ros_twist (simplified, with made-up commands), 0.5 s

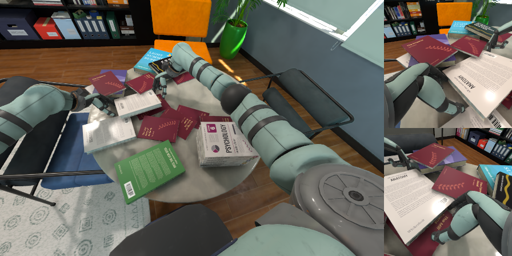R 675 -151 778, -46 37 -81, 87 37 -32, 40, tips 13 3 104, 10 74 105, 5 37 63. L 655 47 774, -25 -61 -75, -97 14 21, 41, tips 13 -3 104, 10 -75 105, 5 -37 62. Base. Head -26 43. Camera 198 -47 1232, 46 -31 -83, -42 -90 11

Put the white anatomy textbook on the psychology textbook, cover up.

right_twist: {linear: {x: -0.041, y: -0.004, z: 0.111}, angular: {x: 0.01, y: -0.15, z: 0.00}}
right_gripper: {position: 0.041}
right_thumb: {thumb_x: 0.000, thumb_y: 0.000, thumb_z: 0.000}
right_index: {index_x: 0.004, index_y: 0.000, index_z: 0.002}
right_middle: {middle_x: 0.000, middle_y: 0.000, middle_z: 0.000}
left_twist: {linear: {x: -0.040, y: -0.003, z: 0.112}, angular: {x: 0.01, y: -0.14, z: 0.00}}
left_gripper: {position: 0.041}
left_thumb: {thumb_x: 0.000, thumb_y: 0.000, thumb_z: 0.000}
left_index: {index_x: 0.004, index_y: -0.001, index_z: 0.001}
left_middle: {middle_x: 0.000, middle_y: 0.000, middle_z: 0.000}
cmd_vel: {linear: {x: 0.000, y: 0.000}, angular: {z: 0.000}}
head: {pan: 0.00, tilt: 0.00}
